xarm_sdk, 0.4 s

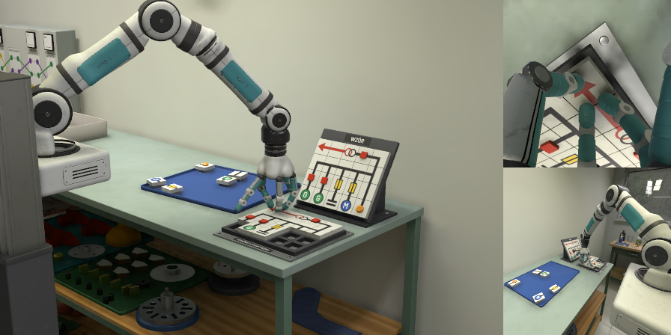R 573 -294 902, 1 0 -100, 1 -100 0, 22, tips 0 -19 144, 110 -36 132, 11 16 144, -11 15 144, -112 -36 130. Base. Camera -881 -1652 1574, 68 68 -27, 70 -71 -1
arm.set_servo_cartesian([572.5, -294.1, 902.1, 179.8, -0.5, 0.6])
arm.set_gripper_position(118)
arm.move_thumb(0.0, -18.6, 144.0)
arm.move_index(109.9, -35.6, 131.9)
arm.move_middle(11.2, 15.7, 144.4)
arm.move_ring(-11.3, 15.2, 144.2)
arm.move_little(-112.1, -36.4, 129.8)
base.move(0.0, 0.0, 0.0)

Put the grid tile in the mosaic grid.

arm.set_servo_cartesian([574.3, -288.6, 916.6, 180.0, -0.2, 0.5])
arm.set_gripper_position(239)
arm.move_thumb(0.0, -32.9, 145.9)
arm.move_index(111.9, -36.4, 129.7)
arm.move_middle(19.5, 27.1, 146.5)
arm.move_ring(-19.8, 26.8, 146.4)
arm.move_little(-111.7, -36.4, 130.4)
